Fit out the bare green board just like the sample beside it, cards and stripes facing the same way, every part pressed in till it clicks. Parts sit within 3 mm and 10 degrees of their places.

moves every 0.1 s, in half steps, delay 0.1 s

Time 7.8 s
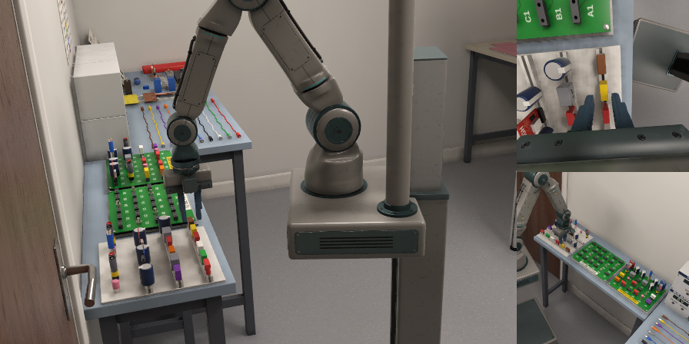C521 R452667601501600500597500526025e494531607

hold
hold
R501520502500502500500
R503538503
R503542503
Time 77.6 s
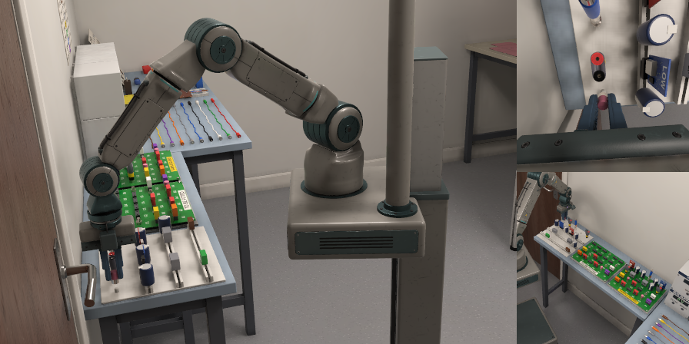C521 R416670545500600500597500526014e477554574

R506430578
R507448600
R508462608
R510478612
R509486614
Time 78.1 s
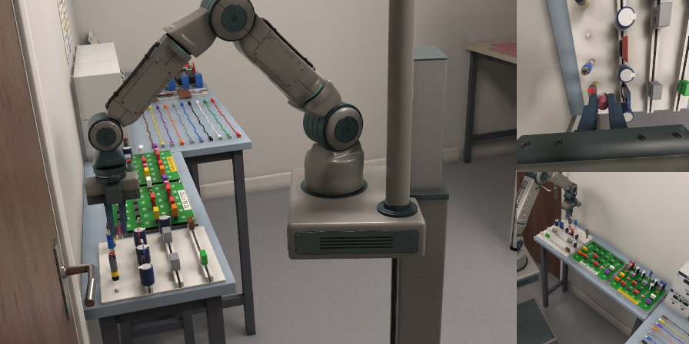C521 R417654565499600500597501526014e484541587

R509494614502502499500
R509498614
R509500614
R507500615
R510504616
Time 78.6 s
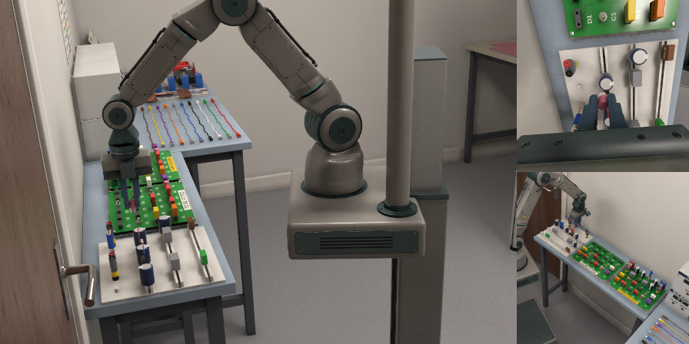C521 R419652595500600500597500525014e487536600

R509510614
R509518614
R507526610
R508540602
R507550586500502500500
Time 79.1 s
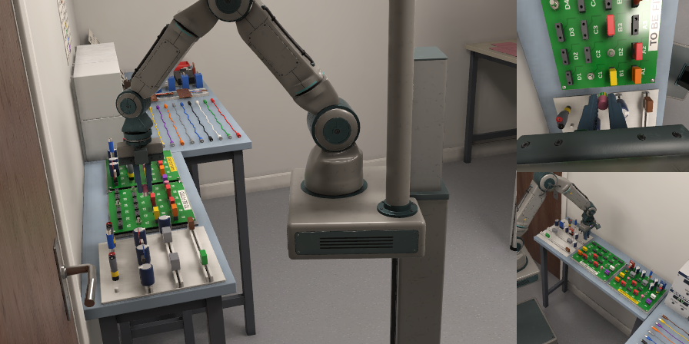C521 R421655624500600500597500525014e485536613

R505552557
R501546528
R501530506
R500514500
hold
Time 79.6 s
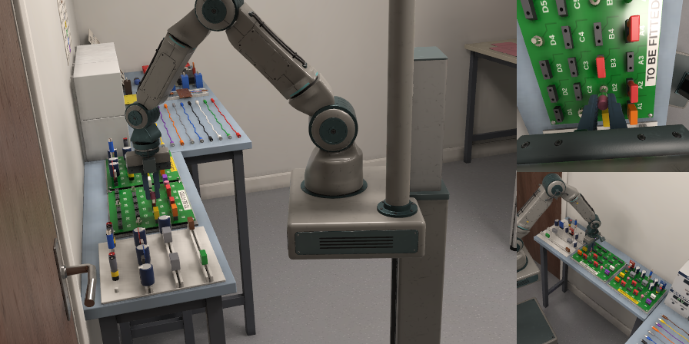C521 R422667637500600500597500524014e478542620

hold
hold
R502506499
R503516501
R503520501
R501516502
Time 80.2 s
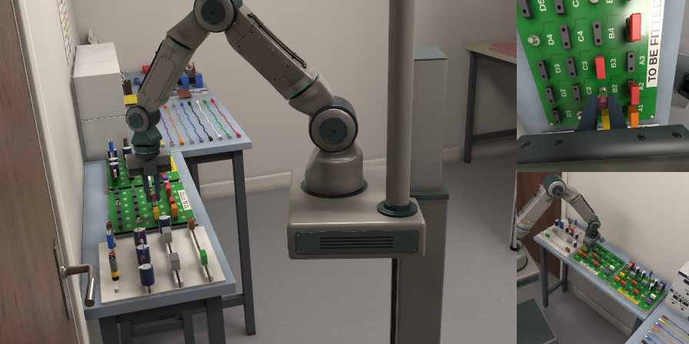C521 R423669637500600500597500524014e477543620

R500514500
R500514500
R500514500
R500514500
R500516500
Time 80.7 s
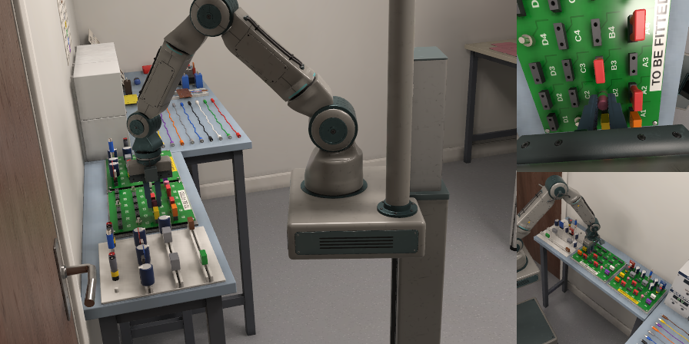C521 R423673637500600500597500524014e475545621

R500518500
hold
hold
R500506500e499502507
R500498500
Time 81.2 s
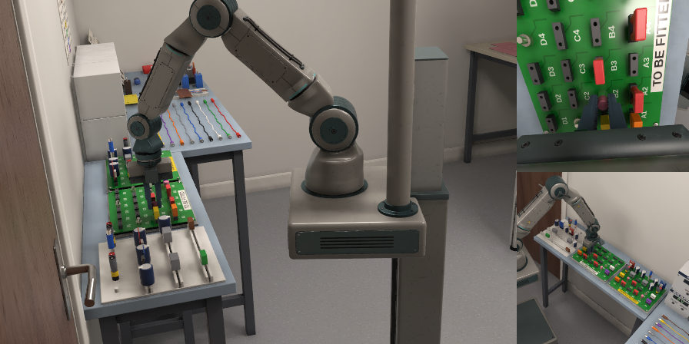C521 R423673637500600500597500524014e474545621

R500496500
hold
hold
R500496500500500500518
hold
hold
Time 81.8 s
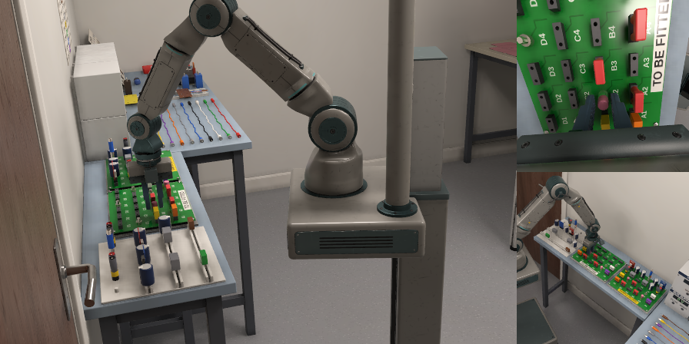C521 R423673637500600500597500524032e475545622

hold
R500490500
R502470499
R506454484
R515450460
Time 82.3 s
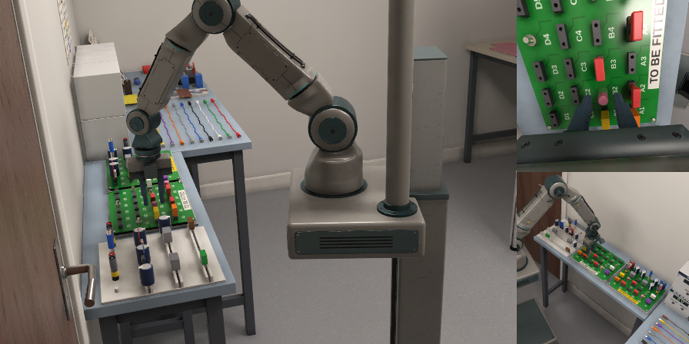C521 R423669637500600500597500524032e476543621

R525458432
R530472410500498500500
R534486398
R535496395
R534504400
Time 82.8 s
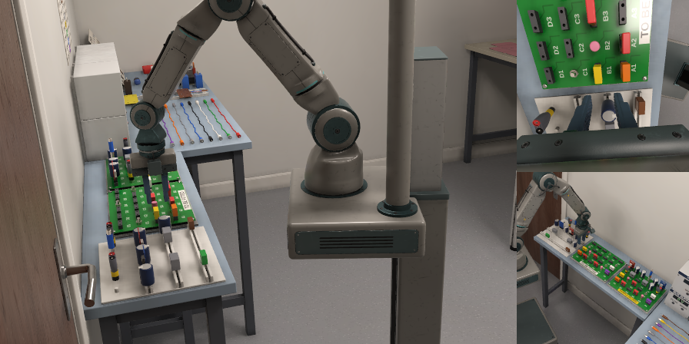C521 R430661617500600500597500525032e486535611

R532512405
R527520423
R518528451
R509526476499498498500
R501514493
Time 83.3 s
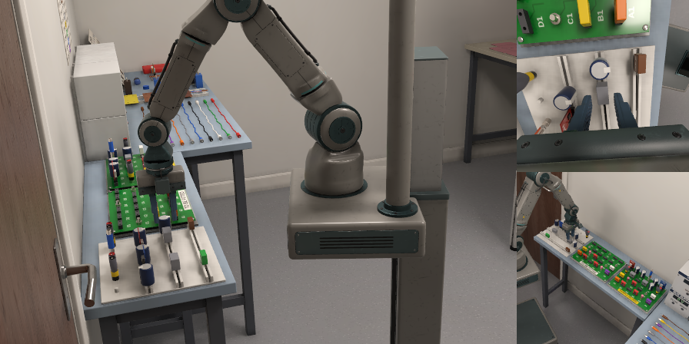C521 R437666598500600500597500525032e488535601

R499504498
hold
hold
R500520500
R500538500
R500542500
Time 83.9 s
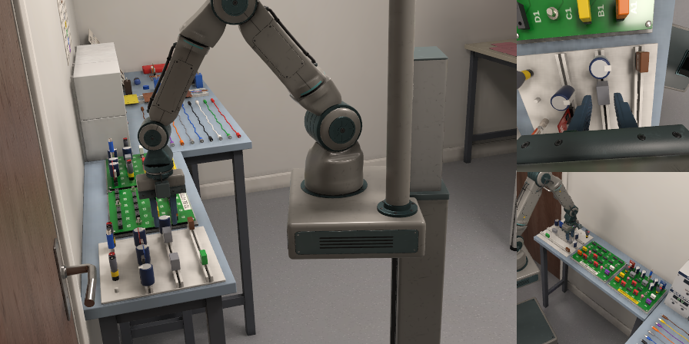C521 R437668597500600500597500526032e486536600

R500532500
R501518502
hold
hold
hold
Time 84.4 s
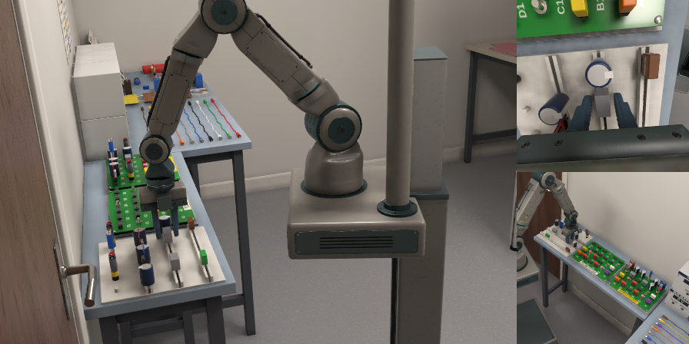C521 R437675597501600500597499526032e481540599

R500498500501500502468
hold
hold
R500500500
R500490500
R500470500
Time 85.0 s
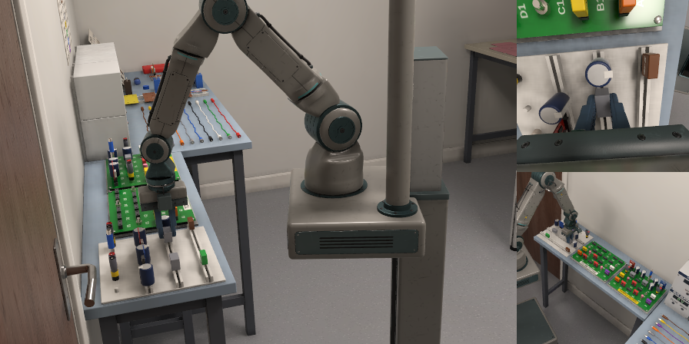C521 R437675597500600500597500526019e481540599

R500446500
R500426500
R493428514
R482448539
R466472567499502498500
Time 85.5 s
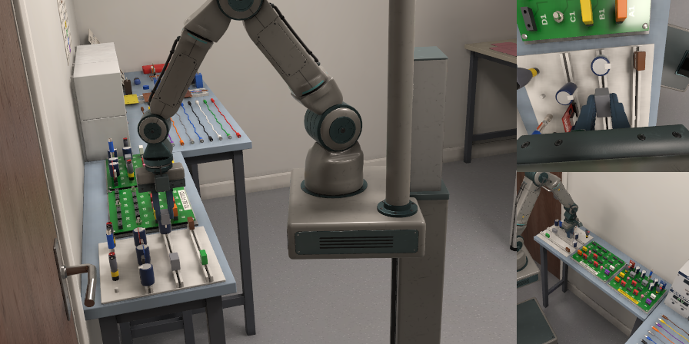C521 R436661598499600500597500526019e491533601

R455484587
R450490599
R447492602
R447498604
R448500604e464528553
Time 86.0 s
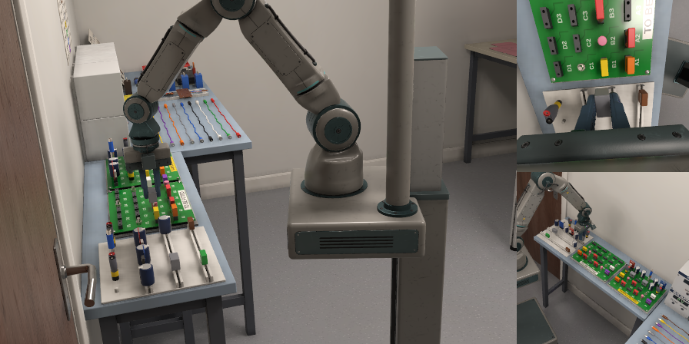C521 R425656619500600500597500525019e486535611

R447506602e462532554
R447510602e460538553
R450518599501502502500
R452526593
R462534573
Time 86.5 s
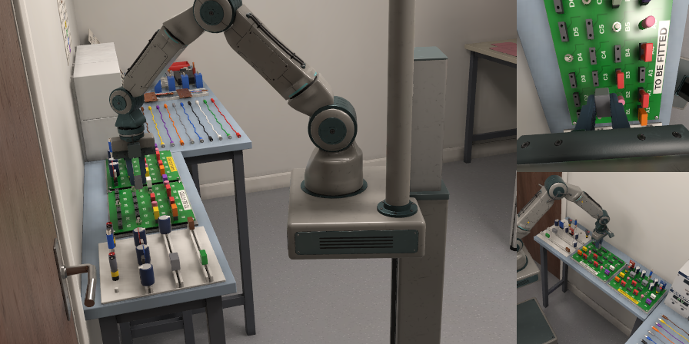C521 R411658646500600500597500525019e476544624

R476540545
R489534520
R496518506
hold
hold
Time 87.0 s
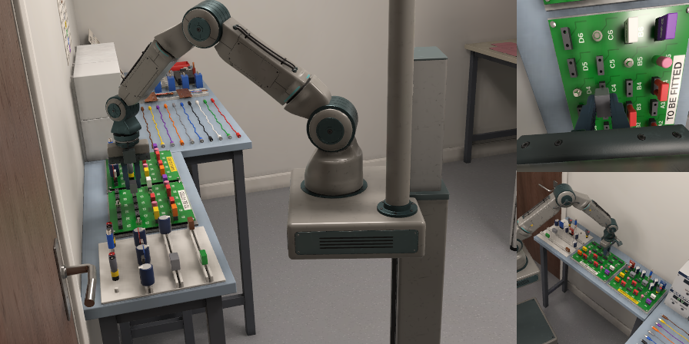C521 R405667657500600500597500524019e469553631

hold
R499508498
R499516498
R500518500
R500514500500498500500
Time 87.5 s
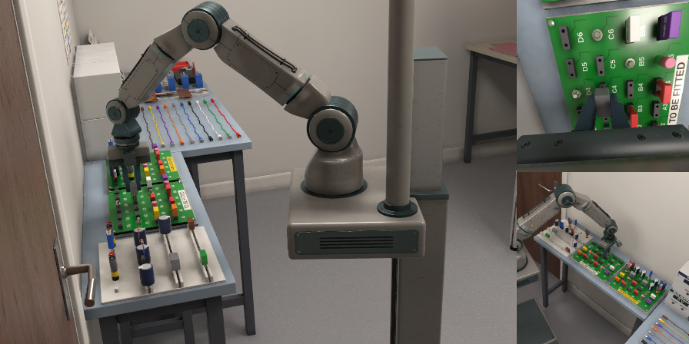C521 R405669657500600500597500524019e468553631

R500514500
R500514500
R500516500
R500518500
R500518500
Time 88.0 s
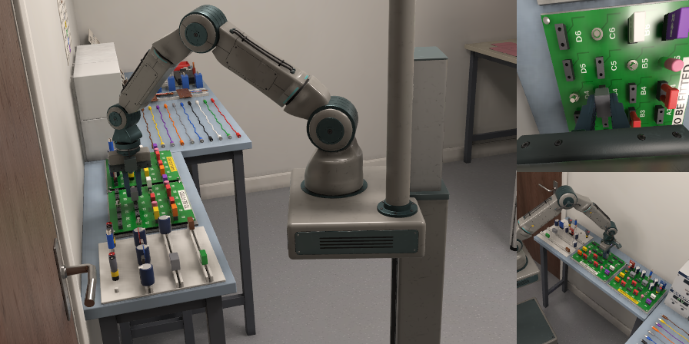C521 R405673657500600500597500525019e467556631

R500518500
R500520500
R500516500
R500508500
R500500500
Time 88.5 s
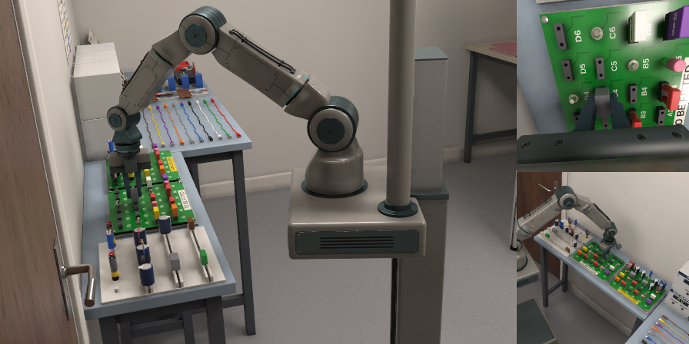C521 R405673657500600500597500525019e466556631

R500498500
hold
hold
R500496500500500500513
hold
hold
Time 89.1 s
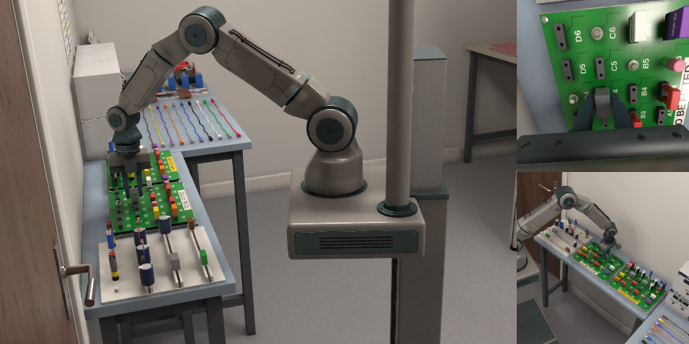C521 R405673657500600500597500525032e467556631

hold
R500490500
R502470499
R507456486
R517456460
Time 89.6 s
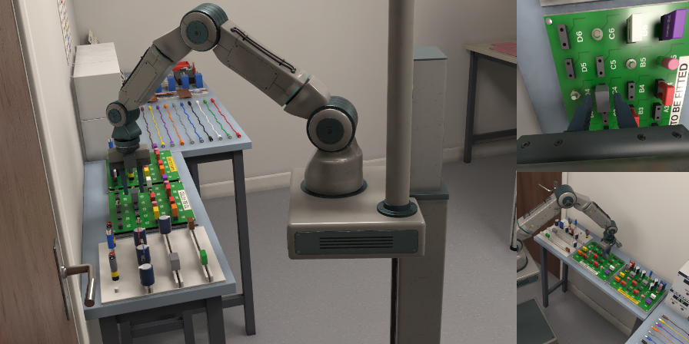C521 R406669657500600500597500525032e468554631

R528466431
R537474410
R541482401
R544490397
R544494397
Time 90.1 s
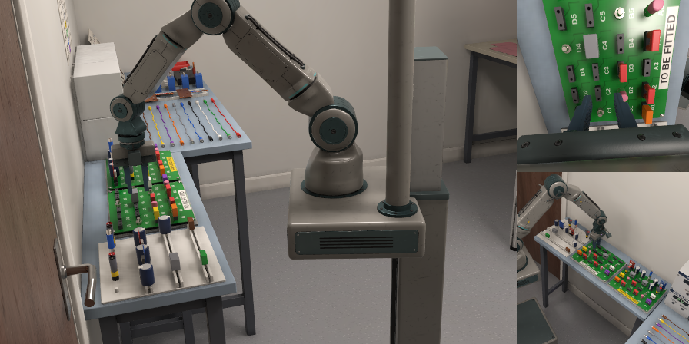C521 R414661636500600500597500525032e476544620

R544496397
R544498397
R544500396
R544500396
R544500396
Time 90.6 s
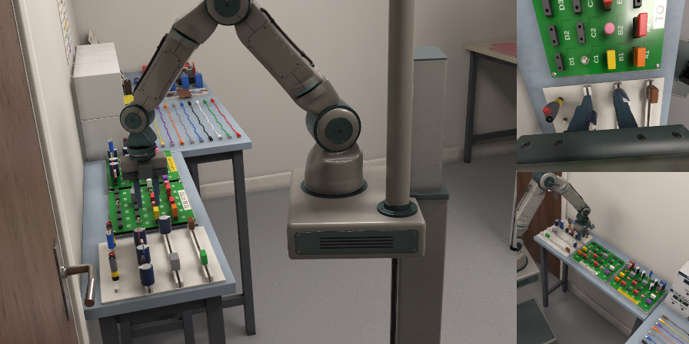C521 R426661609500600500597500525032e484537607

R544500397
R544502397
R544504396
R544504396
R543508398
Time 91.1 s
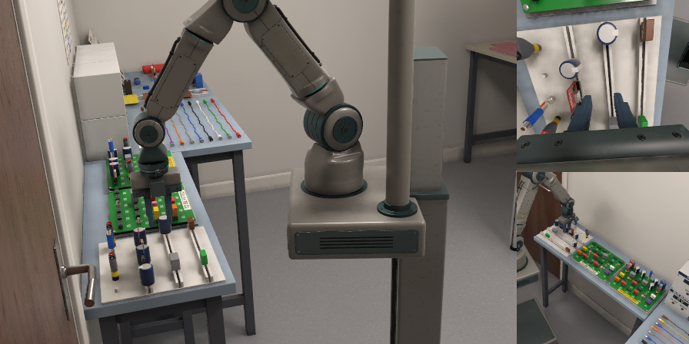C521 R437661583500600501597500525032e491534594

R540512403
R533518422
R521524449
R509522476
R503514492
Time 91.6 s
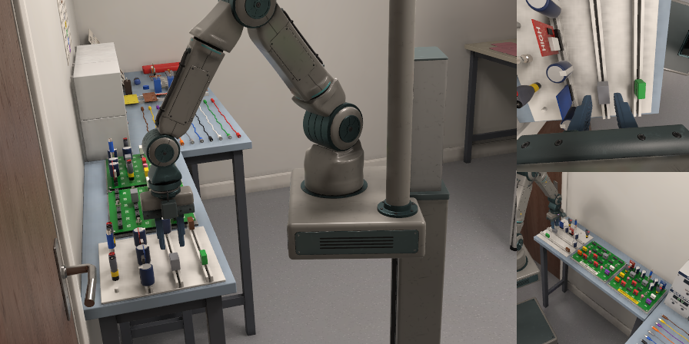C521 R446666563500600501597500525032e495536583

hold
hold
hold
hold
R500520500
R499540503
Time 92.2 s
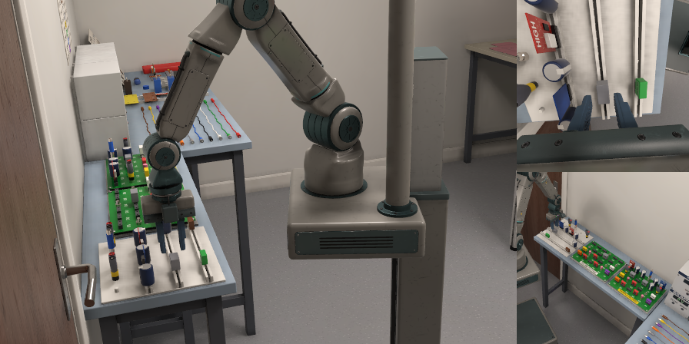C521 R446667563500600500597500525032e494537582

R499544503
R500534500498498501500
R502518499
hold
hold
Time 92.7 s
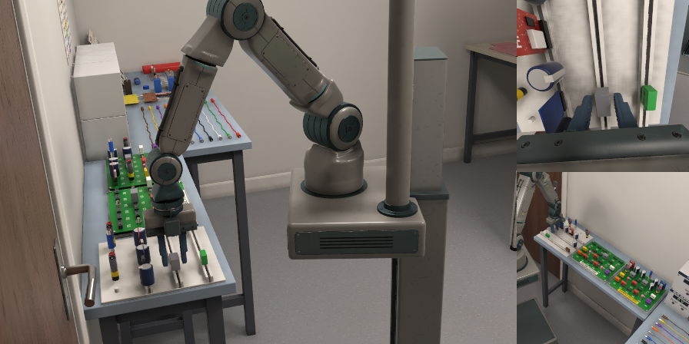C521 R446675563500600500597500526032e488541580

R501500502
hold
hold
R500500500500500500468
hold
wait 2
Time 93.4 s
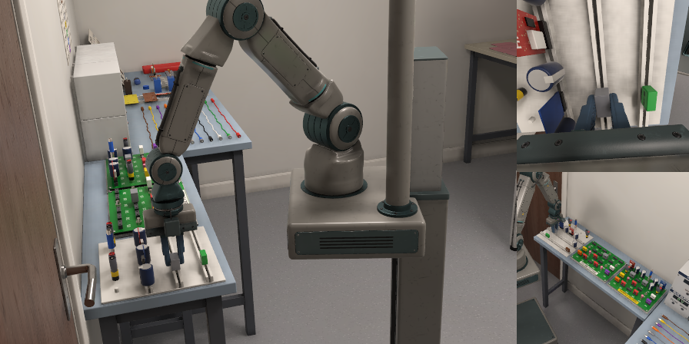C521 R446675563500600500597500526019e488541580

R500488500
R499470503
R492452517
R479442542e519470544
R467446569
R460456588
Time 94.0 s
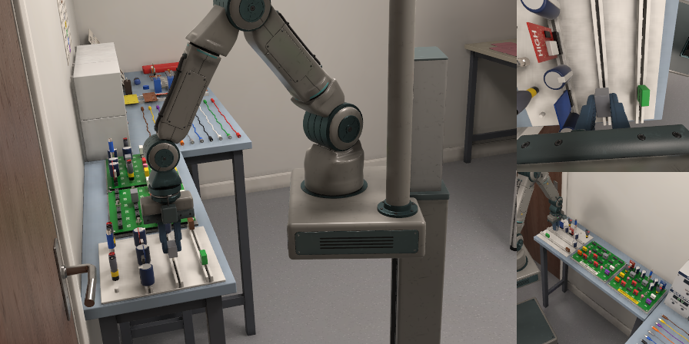C521 R444667567500600500597501526019e492536585

R455470596502502499500
R452480600
R451490602
R451496602
R451500602
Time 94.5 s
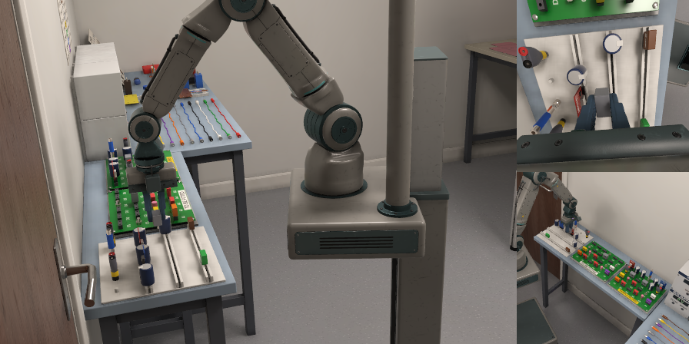C521 R432659591500600500597500525019e490534598

R451500602
R451502602500502500500
R451506602
R452512600
R454516594
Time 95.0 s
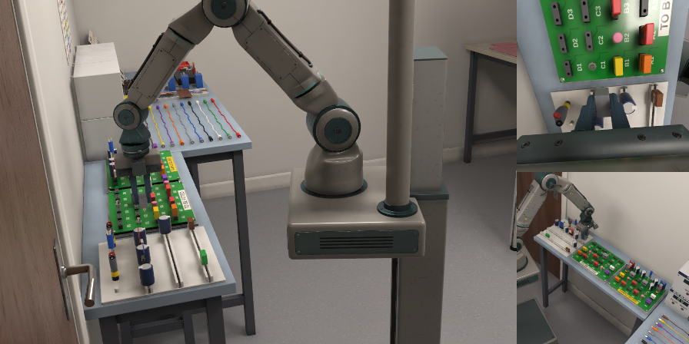C521 R419660617500600500597500524019e481539610

R463522575
R475530548
R488528523
R497516508
hold
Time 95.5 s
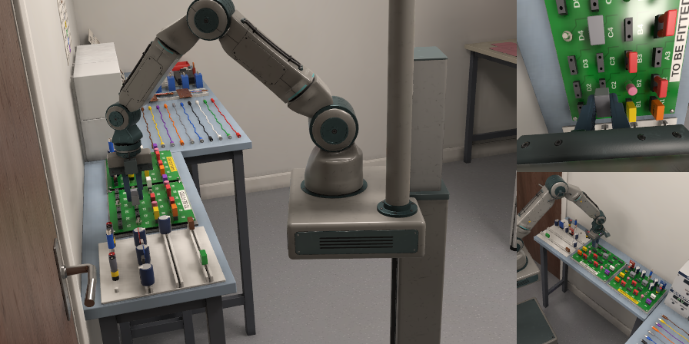C521 R411666634501600500597500524019e473547618

hold
hold
hold
R501508502
R501514502
R501518502
